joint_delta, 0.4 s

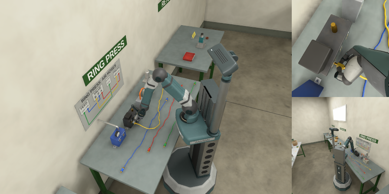R joints 24 33 132 -4 116, 478 -164 45, 69 28 -67, -42 -60 -68, 3, tips 17 33 107, 18 57 108, 6 45 63. Torso joints 661. Base. Camera 478 1004 1473, -8 -71 -70, -98 17 -7

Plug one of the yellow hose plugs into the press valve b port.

R501504486507500497t503521485i506475480m500500500 B500500500
